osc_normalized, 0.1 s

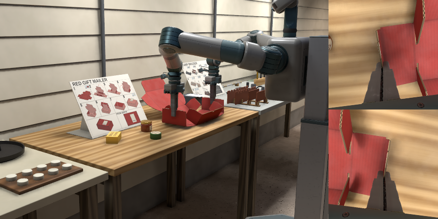R 570 -215 71, 0 -2 -100, -2 -100 2, 2. L 579 209 72, 0 0 -100, -2 -100 0, 2. Base. Camera -546 1949 534, 55 -81 -21, -83 -57 0

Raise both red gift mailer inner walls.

[0.000, 0.079, 0.092, 0.000, 0.000, 0.000, 1.00, -0.004, -0.082, 0.093, 0.000, 0.000, 0.000, 0.99, 0.000, 0.000, 0.000]
